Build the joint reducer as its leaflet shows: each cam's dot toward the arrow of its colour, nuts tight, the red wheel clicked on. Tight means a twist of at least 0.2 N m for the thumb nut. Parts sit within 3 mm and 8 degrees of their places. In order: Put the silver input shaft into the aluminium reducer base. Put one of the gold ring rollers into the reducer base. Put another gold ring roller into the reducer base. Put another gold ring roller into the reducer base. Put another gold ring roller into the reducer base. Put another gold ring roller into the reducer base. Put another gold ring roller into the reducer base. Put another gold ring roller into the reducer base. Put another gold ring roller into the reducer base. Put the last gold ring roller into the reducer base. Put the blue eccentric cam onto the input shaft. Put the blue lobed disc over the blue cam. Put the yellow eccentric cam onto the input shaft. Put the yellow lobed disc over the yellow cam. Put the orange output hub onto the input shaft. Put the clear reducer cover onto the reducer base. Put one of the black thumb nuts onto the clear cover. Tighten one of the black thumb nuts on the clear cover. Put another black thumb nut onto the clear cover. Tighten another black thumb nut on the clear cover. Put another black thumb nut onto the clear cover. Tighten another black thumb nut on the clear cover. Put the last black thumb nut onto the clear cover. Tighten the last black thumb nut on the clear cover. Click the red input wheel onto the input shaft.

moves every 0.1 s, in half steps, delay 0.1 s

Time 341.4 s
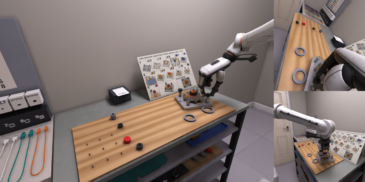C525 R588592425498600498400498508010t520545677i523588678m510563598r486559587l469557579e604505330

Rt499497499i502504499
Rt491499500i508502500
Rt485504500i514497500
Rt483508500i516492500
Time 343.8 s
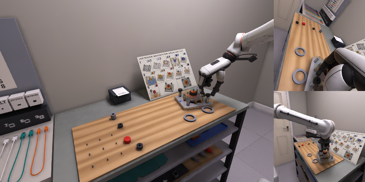C525 R588592425498600498400498508014t513543677i531591678m510563598r486559587l469557579e604505330

Rt494509500i505491499
Rt502510500i498491499
Rt507510499i494491498
Rt509506500
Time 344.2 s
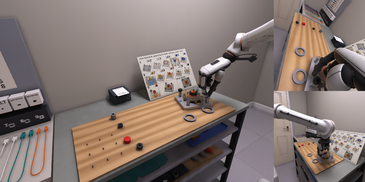C525 R588592425498600498400498508000t504553677i538580677m510563598r486559587l469557579e604505330

Ri496496498
Rt509504499i496496498
Rt510504499i495497498
Rt511504498i494497498
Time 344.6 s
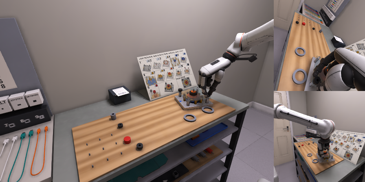C525 R588592425498600498400498508000t507552677i535582678m510563598r486559587l469557579e604505330

Rt512504498i493496498
Rt512505498i493495498
Rt512507498i494494498
R501498498t511508498i495493498
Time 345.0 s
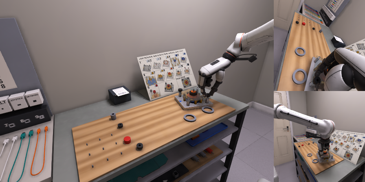C525 R588592425498600498400498508008t515546677i527586678m510563598r486559587l469557579e604505330

Rt506500500i496502500
Rt504498500i498504500
Rt502496499i500505499
Rt498497499i503504499
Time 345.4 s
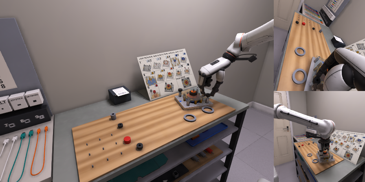C525 R588592425498600498400498508012t521544677i522590678m510563598r486559587l469557579e604505330

Rt490500500i509500500
Rt484505500i515495500
Rt483509500i515492500
Rt491509500i509492500
